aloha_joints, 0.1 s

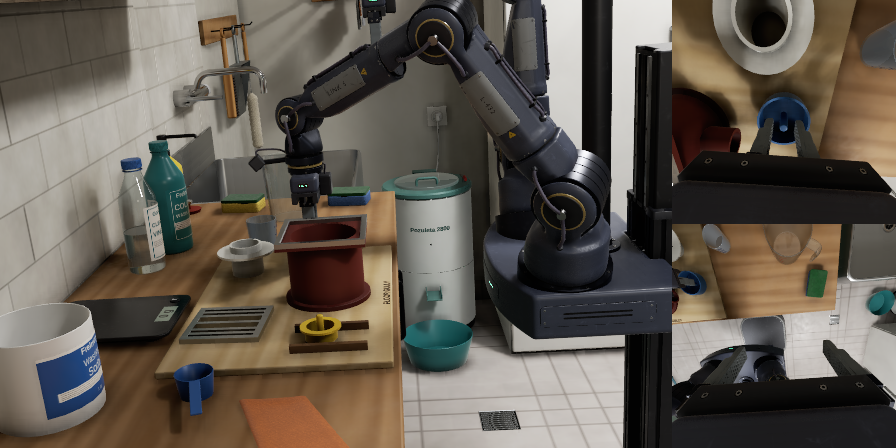R joints -84 14 -86 69 -6 109 -4, 366 -255 363, 0 0 -100, 0 -100 0, 110. L joints -24 39 -5 85 -17 65 28, 504 77 67, 0 0 -100, 0 -100 0, 30. Torso joints 498. Base. Camera 339 1461 491, 8 -96 -28, -99 -6 -8
[-0.419, 0.681, -0.094, 1.477, -0.300, 1.127, 0.491, 0.27, -1.462, 0.251, -1.497, 1.209, -0.104, 1.900, -0.063, 1.00, 0.498, 0.000, 0.000, 0.000]

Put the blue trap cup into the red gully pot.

[-0.416, 0.687, -0.096, 1.484, -0.302, 1.112, 0.492, 0.27, -1.461, 0.252, -1.496, 1.209, -0.104, 1.900, -0.063, 1.00, 0.498, 0.000, 0.000, 0.000]
